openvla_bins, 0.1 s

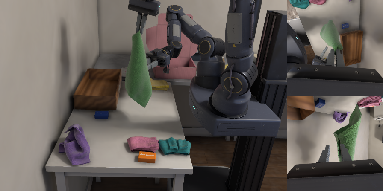R 3 -131 1198, -67 46 -58, 73 31 -61, 30. L -15 -257 1043, -19 85 50, -95 -29 14, 4. Base. Camera 1371, 3 -91 -42

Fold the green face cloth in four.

124 128 123 128 129 129 70 128 128 128 128 128 128 0 128 128 128
